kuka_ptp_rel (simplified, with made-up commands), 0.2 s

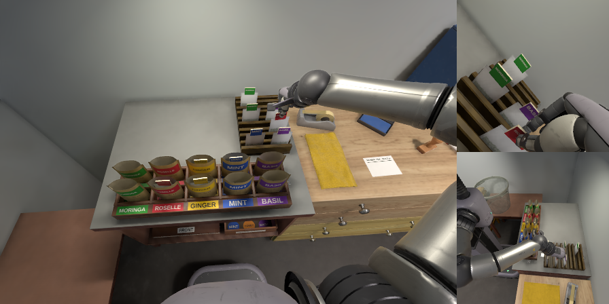R joints 126 53 43 105 -107 -44 60, 557 -200 122, 0 0 -100, 100 0 0, 0, tips 13 32 105, 14 46 106, 5 37 62, -8 33 56. Torso joints 793. Base. Head -4 57. Camera 121 -7 592, 54 -4 -84, -7 -100 0

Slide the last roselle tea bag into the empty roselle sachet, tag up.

PTP_REL {A1 4.96, A2 -0.01, A3 1.38, A4 -0.77, A5 6.89, A6 -3.92, A7 -5.17}
SET_thumb({thumb_x -0.1, thumb_y 2.5, thumb_z 0.0})
SET_index({index_x 0.3, index_y -2.7, index_z -0.5})
